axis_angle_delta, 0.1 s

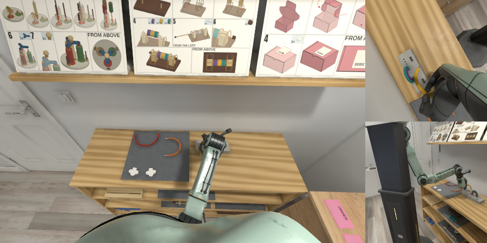R 428 -490 159, 83 -33 -45, -46 5 -88, 0, tips 22 42 128, 25 68 130, 8 53 78, -13 50 70. Base. Head -40 49. Camera 90 -50 954, 50 -41 -76, -64 -77 0

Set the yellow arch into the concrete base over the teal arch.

position: -1.2 -3.2 0.7; rotation: -0.20 -0.81 -0.54 13.9; thumb: 0.1 0.3 -0.1; index: 0.0 -0.3 -0.2; middle: 0.0 0.0 0.0; ring: 0.0 0.0 0.0
base: 0.0 0.0 0.0
